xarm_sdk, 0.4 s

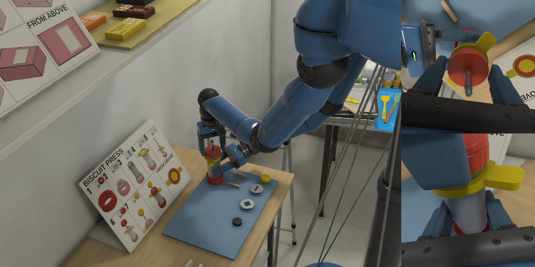R 543 -1 73, 60 74 -31, 78 -63 0, 51. L 541 -4 161, 0 0 -100, 68 74 0, 69. Base. Camera -199 1106 1165, 48 -67 -57, -84 -53 -8
right.set_servo_cartesian([542.5, -0.7, 72.9, -179.7, -72.0, 50.9])
right.set_gripper_position(463)
left.set_servo_cartesian([541.1, -4.3, 161.0, 179.9, 0.1, 137.4])
left.set_gripper_position(626)
base.move(0.0, 0.0, 0.0)

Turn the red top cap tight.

right.set_servo_cartesian([543.1, -0.5, 72.6, -179.5, -72.0, 50.7])
right.set_gripper_position(380)
left.set_servo_cartesian([542.0, -3.9, 161.5, 179.8, 0.1, 191.9])
base.move(0.1, 0.0, 0.0)
